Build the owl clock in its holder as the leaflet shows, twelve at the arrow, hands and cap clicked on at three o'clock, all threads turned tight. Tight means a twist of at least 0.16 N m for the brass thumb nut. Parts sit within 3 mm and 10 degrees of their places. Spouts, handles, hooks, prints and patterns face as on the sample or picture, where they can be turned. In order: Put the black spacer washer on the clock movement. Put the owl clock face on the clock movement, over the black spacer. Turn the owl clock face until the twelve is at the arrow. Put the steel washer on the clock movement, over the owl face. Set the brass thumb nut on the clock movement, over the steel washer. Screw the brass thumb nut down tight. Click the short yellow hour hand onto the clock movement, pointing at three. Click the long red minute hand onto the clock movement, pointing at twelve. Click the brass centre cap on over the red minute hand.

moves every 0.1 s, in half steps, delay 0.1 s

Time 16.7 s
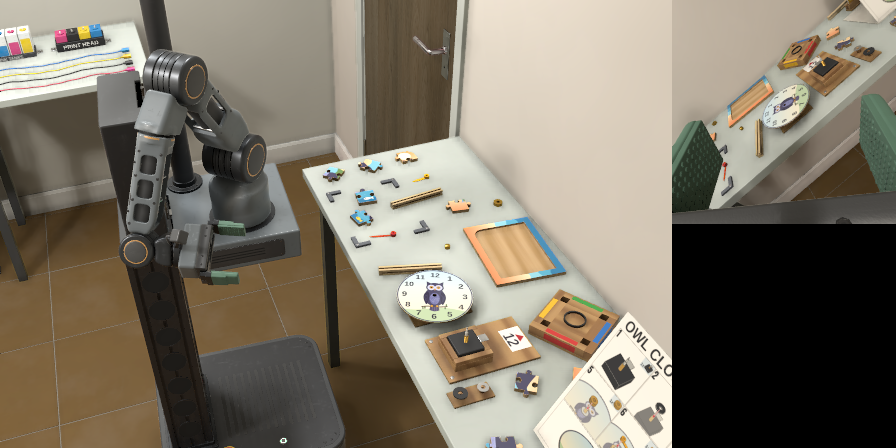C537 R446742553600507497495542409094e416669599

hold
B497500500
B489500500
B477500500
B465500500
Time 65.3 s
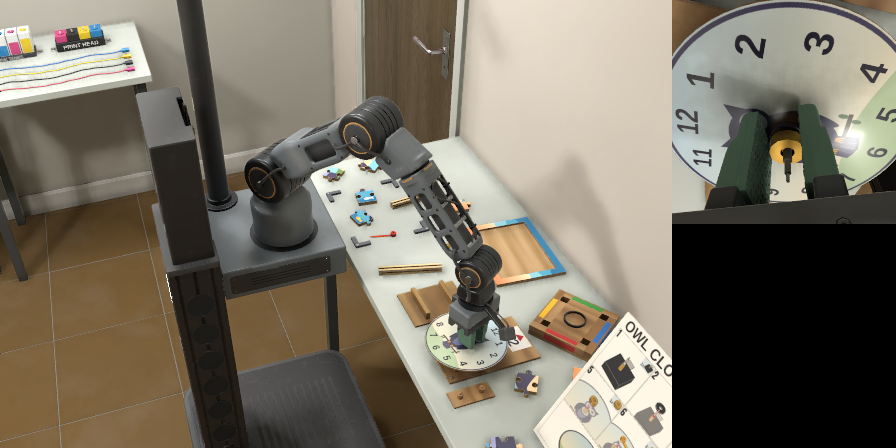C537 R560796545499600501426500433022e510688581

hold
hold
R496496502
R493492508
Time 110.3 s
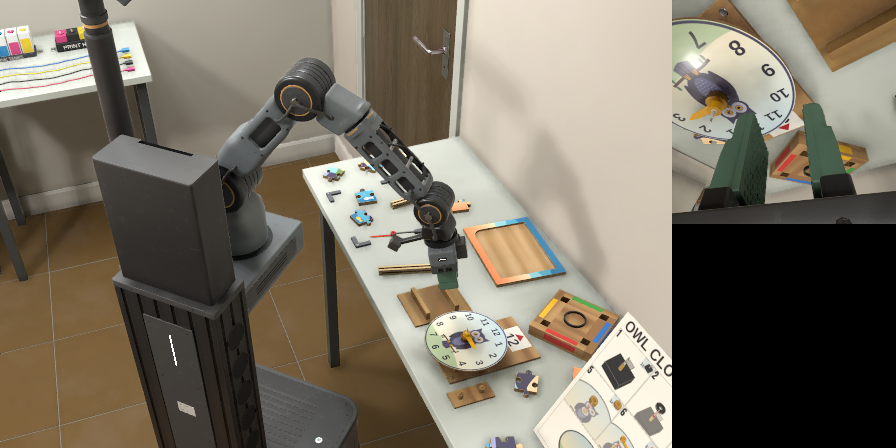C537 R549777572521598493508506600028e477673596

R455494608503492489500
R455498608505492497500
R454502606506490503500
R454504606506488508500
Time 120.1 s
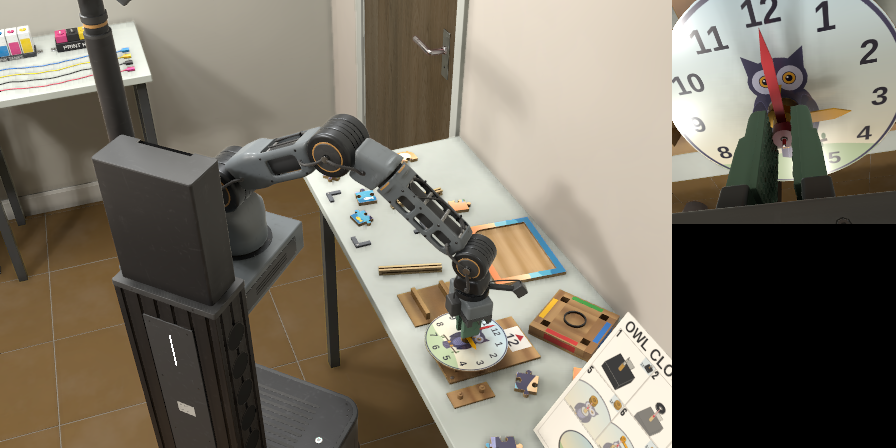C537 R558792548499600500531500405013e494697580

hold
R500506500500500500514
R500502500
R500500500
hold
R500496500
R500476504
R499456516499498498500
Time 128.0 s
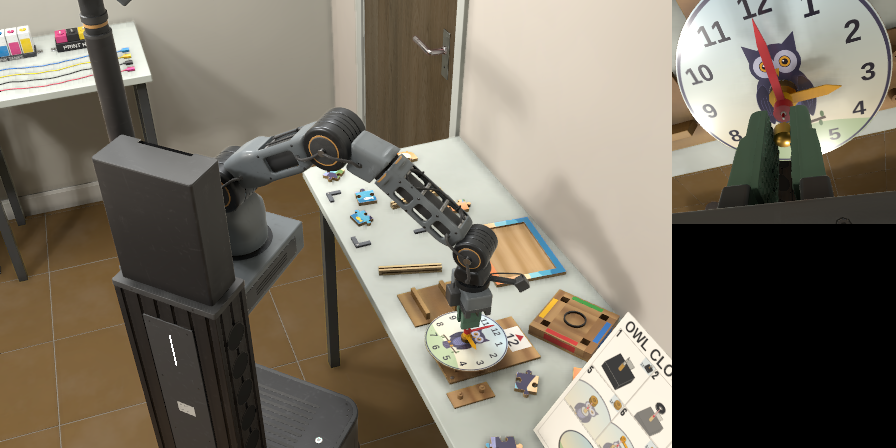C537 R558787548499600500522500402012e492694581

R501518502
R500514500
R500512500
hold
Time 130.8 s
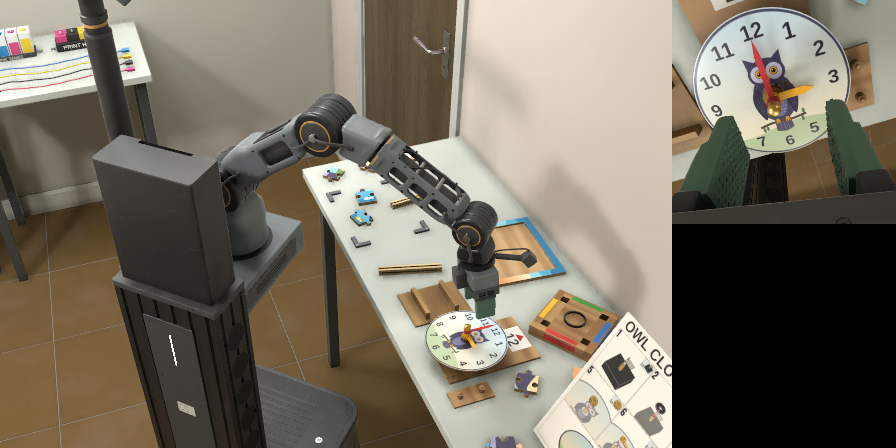C537 R564772546513599494521491403059e488688583

R528472492489500479500
R520482496493500486500
R512492496498500492500
hold
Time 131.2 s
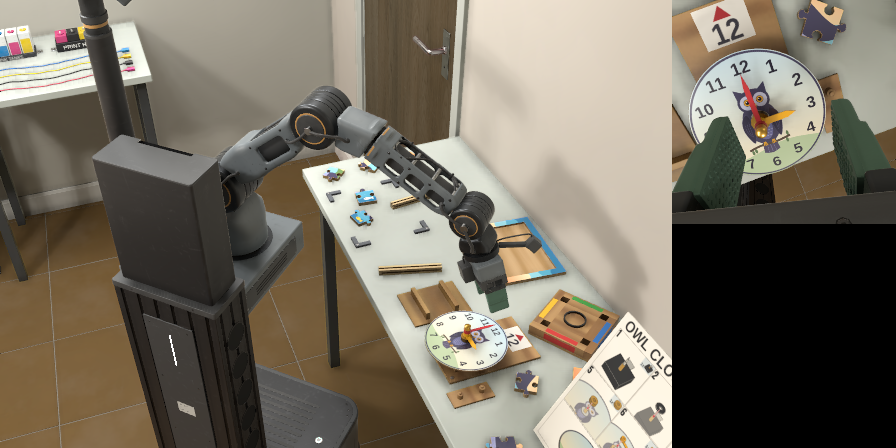C537 R569767545526596487519481404060e486684585

R500500500
hold
hold
hold
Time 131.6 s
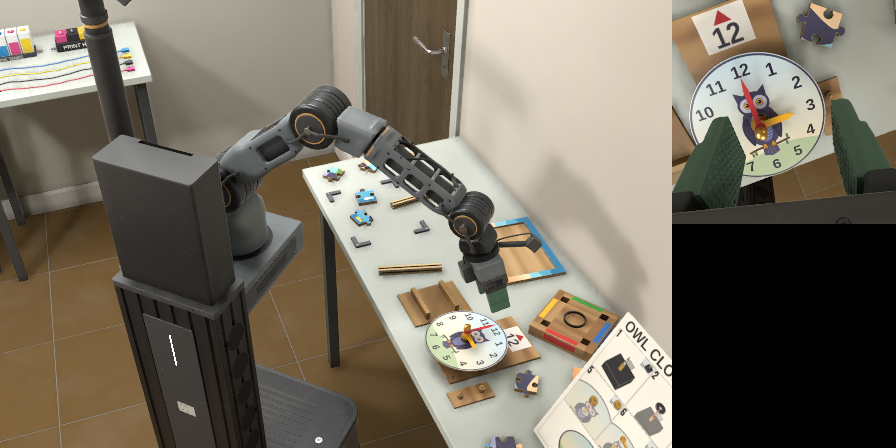C537 R569767544527595487519482404060e486684585

hold
hold
hold
hold
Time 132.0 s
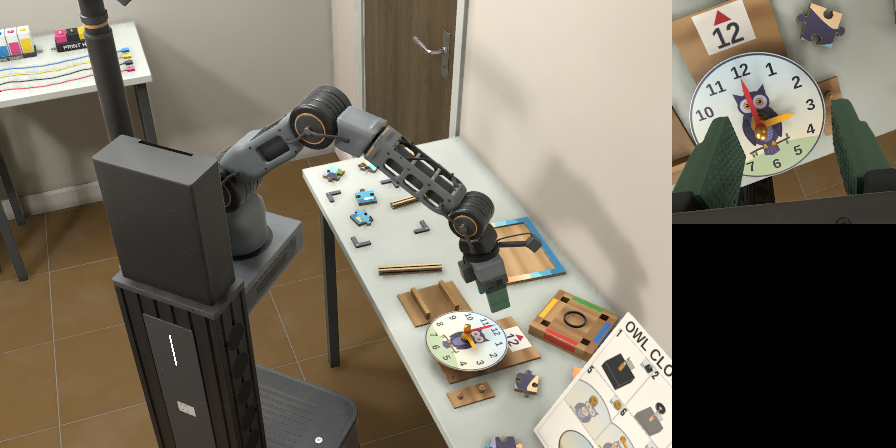C537 R569767544527595487519482404060e486684585

hold
hold
hold
hold
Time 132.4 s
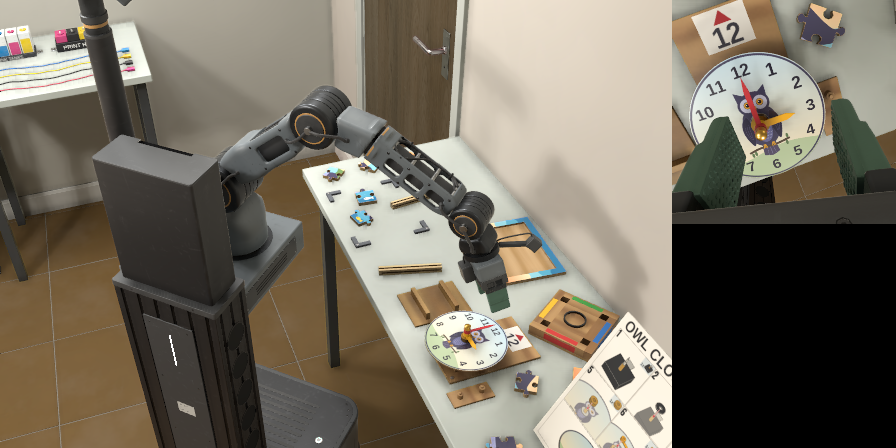C537 R569767544527595487519482404060e486684585

done
